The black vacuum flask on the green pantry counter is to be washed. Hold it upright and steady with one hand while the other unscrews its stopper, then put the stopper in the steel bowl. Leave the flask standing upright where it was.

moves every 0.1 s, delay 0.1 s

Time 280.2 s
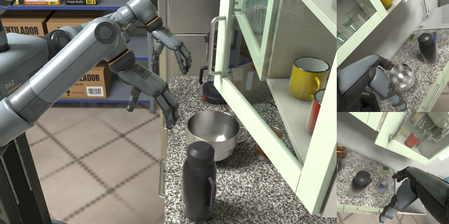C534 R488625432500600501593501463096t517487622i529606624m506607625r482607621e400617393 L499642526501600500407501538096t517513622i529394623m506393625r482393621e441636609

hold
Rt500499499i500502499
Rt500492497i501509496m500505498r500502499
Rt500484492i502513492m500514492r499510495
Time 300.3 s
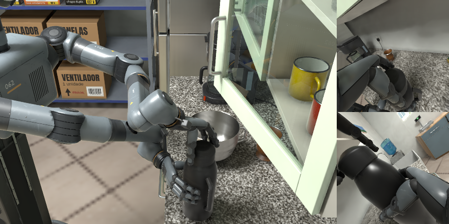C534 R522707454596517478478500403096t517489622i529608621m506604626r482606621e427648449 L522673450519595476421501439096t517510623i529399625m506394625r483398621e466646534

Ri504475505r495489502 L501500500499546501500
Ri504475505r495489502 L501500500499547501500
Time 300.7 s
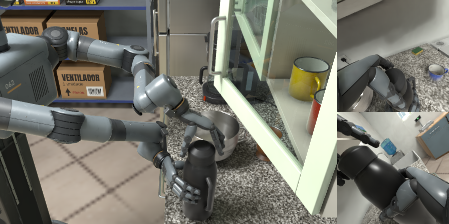C534 R522707454596517478478500403096t517489622i529608621m506604626r482606621e427648449 L522673450499595470400500504096t517511623i529398625m506395625r482396621e468646553

Ri504475506r495489503 L501500499499546501500
Ri504475505r495489503 L502500499499546500500
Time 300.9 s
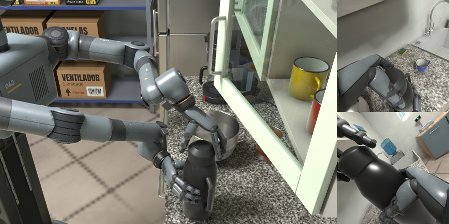C534 R522707454596517478478500403096t517489622i529609621m506604626r482606621e427648449 L522673450489595472407500537096t517511623i529398625m506395625r482396621e468645556

Ri504474505r495489502 L503500500499546500500
Ri504475505r495489502 L501499499499541501500
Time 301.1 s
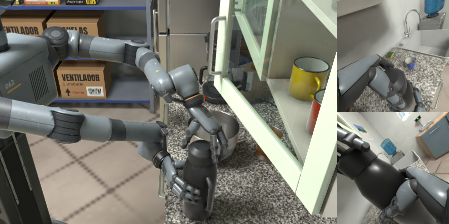C534 R521707454596517478478500403096t517489622i529608621m506604626r482606622e427648449 L522673450480595477425501566096t517511623i529398625m506395625r482396621e468643554

Ri504475505r495489502 L500499498499529501500
Ri504475505r495489503 L500499498500517500500
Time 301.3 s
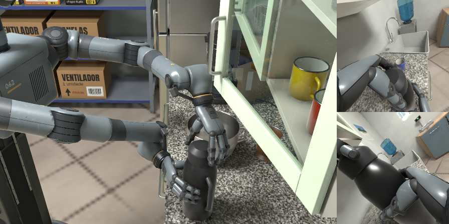C534 R522707454596517478478500403096t517489622i529608621m506604626r482606621e427648449 L522673451474595483447501585096t517511623i529398625m506395625r482396621e469642550

Ri504475505r495489503
Ri504475505r495489503 L500500500500502500500
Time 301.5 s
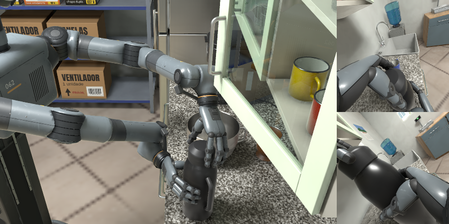C534 R522707454596517478478500403096t517489622i529608621m506604626r482606621e427648449 L522673450473595486455501589096t517511623i529398625m506395625r482396621e469642547

Ri504475505r495489502
Ri504475505r495489502
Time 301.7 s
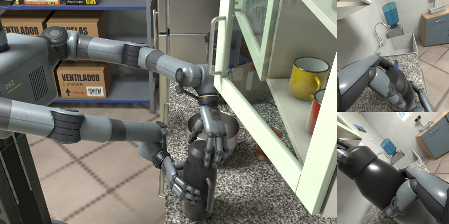C534 R521707454596517478478500403096t517489622i529608621m506604626r482607622e427648449 L521673450473595486456501590096t517511623i529398625m506395625r482396621e469642547

Ri504475505r495489502 Lt500497501i500504500m500504500r500504500
Ri504475505r495489503 Li500504500
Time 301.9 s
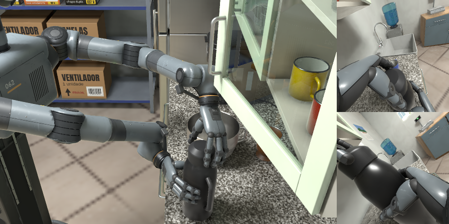C534 R522707454596517478478500403096t517489622i529608621m506604626r482606621e427648449 L521673450472595486456501590096t517511623i529398625m506395625r482396621e469642547

Ri504475505r495489503 Lt500496501i500503500m500504500r500504500
Ri504475505r495489503 Lt500495500i500499498m500504499r500504500
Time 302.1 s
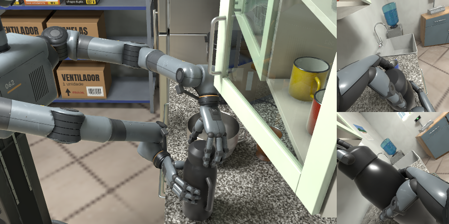C534 R522707454596517478478500403096t517489622i529608621m506604626r482607621e427648449 L521673450473595486456501590090t517508623i528404627m506398625r483399621e469642547

Ri504475505r495489502 Lt499495500i501493498m500504500r500504500
Ri504475505r495489502 Lt499495500m500505500r500504500
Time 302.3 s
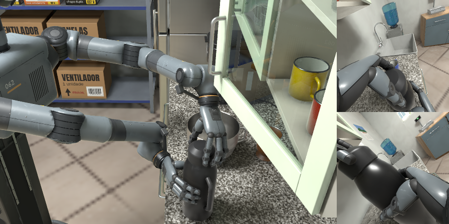C534 R522707454596517478478500403096t517489622i529608621m506604626r482607621e427648449 L521673450473595486456501590085t517505624i528404626m506401624r483402621e469642547

Ri504475505r495489502 Lt500495500m500505500r500504500
Ri504475505r495489503 Lt500495500m500505500r500504500
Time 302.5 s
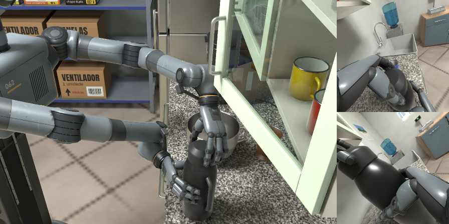C534 R522707454596517478478500403096t517489622i529608621m506604626r482606621e427648449 L521673450473595486456501590084t517502624i529398625m506404625r483404621e469642547

Ri504475505r495489503 Lt500496500m500505500r500504500
Ri504475505r495489503 Lt500501500m500505500r500504500
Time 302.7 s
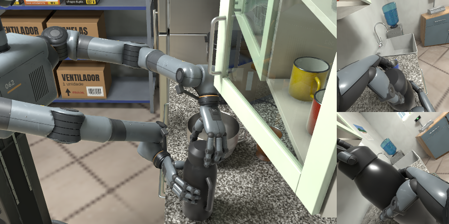C534 R522707454596517478478500403096t517489622i529608621m506604626r482607621e427648449 L521673450473595486456500590081t517500624i529398625m506407625r483407621e469642547

Ri504475505r495489502 L500500500500497500500t500493501i500504501m500502500r500501500
Ri504475505r495489502 L500500500500492500500t501475500i499514503m500506500
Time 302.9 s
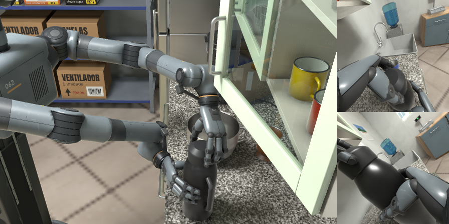C534 R522707454596517478478500403096t517489622i529608621m506604626r482607621e427648449 L521673450473595485454501589080t517500624i529399625m506408625r483409621e469642548

Ri504475505r495489502 L501500500500483500500t503457495i498523503m500511499
Ri504475505r495489502 L501500500500472500500t503454492i498524502m500515499
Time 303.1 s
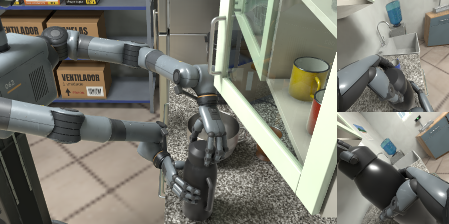C534 R522707453596517478478500403096t517489622i529608621m506604626r482606621e427648448 L522673451474595483445500583072t517495624i528407627m506406625r483408621e469643551

Ri504475505r495489503 L500500500500463499500m500518498
Ri505475505r495489503 L500501499500459499500i499519500r500501500
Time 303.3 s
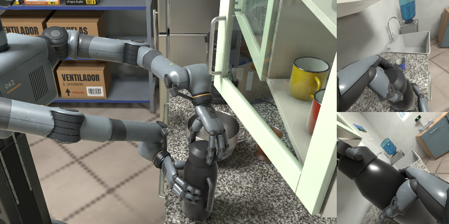C534 R522707454596517478478500403096t517489622i529608621m506604626r482606621e427648448 L521673451480595477425500566071t516494624i528408627m506405625r483408621e468643556

Ri505475505r495489503 L500501499500458499500i499519500m500519498
R500501499500500500500i505475505r495489502 L501501499500457499500t505457491i499518500e501501490
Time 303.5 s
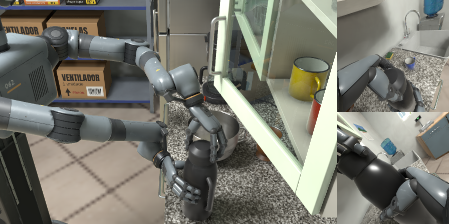C534 R522707454596517478478500402096t516489622i529608621m506604626r482607621e427648448 L521673450488595472408500540071t516494624i528409627m506406625r483409621e468644556

R500501499i505475505r495489502 L501500499500457499500
Ri505475505r495489502 L501500499500457499500
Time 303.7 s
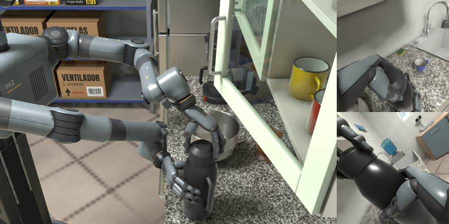C534 R522707454596518478478500402096t516489622i529608621m506604626r482607621e427648448 L522673450497595469400500509071t516494624i528408626m506405625r483409621e468644553

Ri505475505r495489503 L501500499500457499500
Ri505475505r495489503 L501500499501457499500e497496458
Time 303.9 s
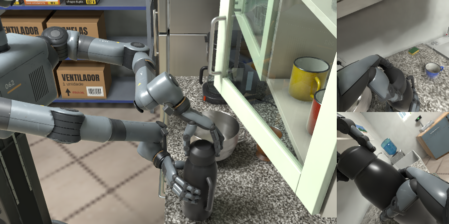C534 R522707454596517478478500402096t516489622i529608621m506604626r482607621e427648448 L522673450507595469402500478071t516494624i528408626m506405625r483409621e468645546

Ri505475505r495489503 L501499500501457499500
Ri505475505r495489502 L501499500501457499500
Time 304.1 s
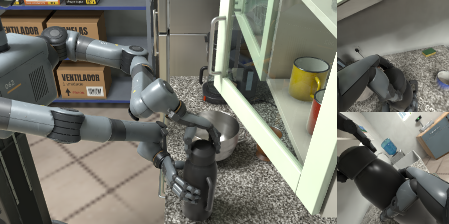C534 R522707454596517478478500402096t516489622i529608621m506604626r482607621e427648448 L522673450516595473414500449071t516494624i528408626m506405625r483409621e467644536

Ri505475505r495489502 L500497500500460499500
Ri505475505m499473499r495489502 L500494500500466499500
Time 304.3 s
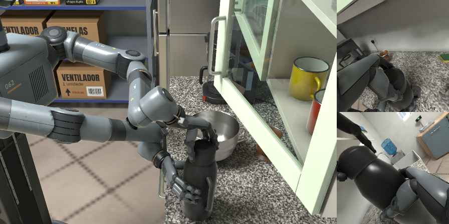C534 R522707454596517478478500402096t516489622i529608621m506604626r482607621e427648449 L523672450524595481438500421071t516494624i528408626m506405625r483409621e464643525

Rt499531502i505475505m499473499r495489503 L500493500501475500500
Ri505475505m499473499r495489503 L500495499501484500500
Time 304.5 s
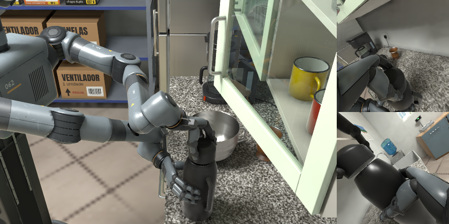C534 R521707454596517478478500402096t516489622i529608621m506604626r482607621e427648448 L523671450527595485450500414071t516493624i528408626m506405625r483409621e461641517

Ri505475505m499473499r495489503 L500497500500491499500
Ri505475505m499473499r494489502
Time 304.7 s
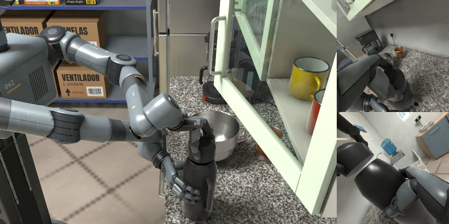C534 R521707454596517478478500403096t517489622i529608621m506604626r482607621e427648448 L523670450528595487456501410071t516493624i528408626m506405625r483409621e459640514

Ri505475505m499473499r494489502
Ri505475505m499473499r494489502
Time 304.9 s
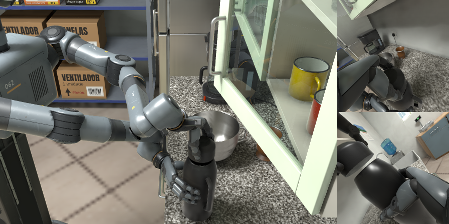C534 R521707454596517478478500403096t517489622i529608621m506604626r482607621e427648448 L523670451528595487457501410071t516493624i528408626m506405625r483409621e459640514

Ri505475505m499473499r494489503
Ri505475505m499473499r494489503
Ri505475505m499473499r494489503
Ri505475505m499473499r494489502 L501500499
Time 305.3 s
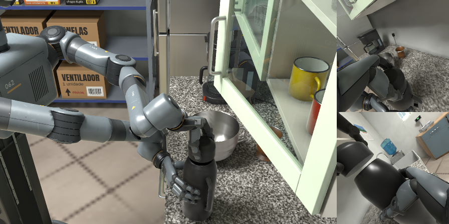C534 R521707454596517478478500403096t517489622i529608621m506604626r482607621e427648448 L523670451528595487457501410071t516493624i528408626m506405625r483409621e459640514

Ri505475505m499473499r494489502
Ri505475505m499473499r494489502
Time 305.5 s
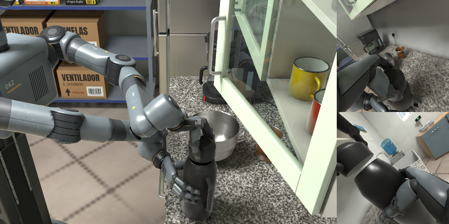C534 R521707454596517478478500403096t517489622i529608621m506604626r482607621e427648448 L523670450528595487457501410071t516493624i528408626m506405625r483409621e459640514

Ri505475505m499473499r494490502
Ri505475505m499473499r494489503
Rt499525503i503479505m499479500r497491502
Rt500509502i502493503m500492501r498497501 L501498505
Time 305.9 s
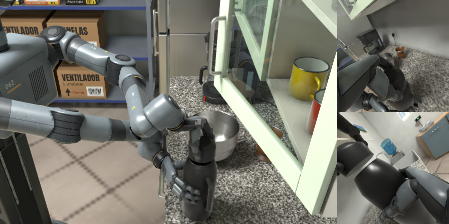C534 R521707454596517478478500403096t517489622i529608621m506605626r482607621e427648448 L523670450528595487457501410071t516493624i528408626m506405625r483409621e459640514

Rt500499500i500501500m500501500r500501500 L503496512e508499513
Ri500501499m500501499r500501499 L507497525e513502527
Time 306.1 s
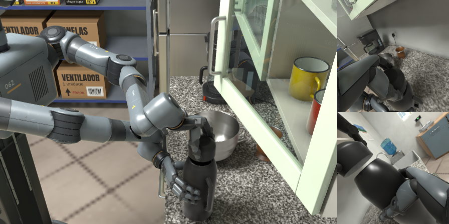C534 R521707453596517478478500402096t517487622i530611621m506606626r482608621e427648448 L523669453529595487457501410071t516493624i528408626m506405625r483409621e460640517

Rt499499500i500500499m500502499r500502499 L509499538500500501500e517503539
Ri500501499m500502498r500502498 L511503545e516503546
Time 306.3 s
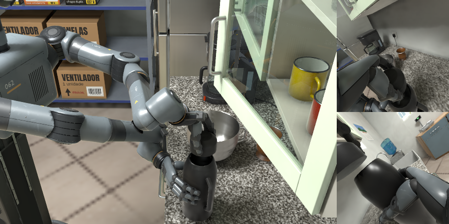C534 R522707454596517478478500402096t517484621i530611619m506608625r482609620e427648448 L526669463528595487457500410071t516493624i528408626m506405625r483409621e464641525

Rt500498499i501505497m500505497r499505497 L511506546e513503546
R498500500t500489494i501513491m500510493r499511493 L511510545501500502500
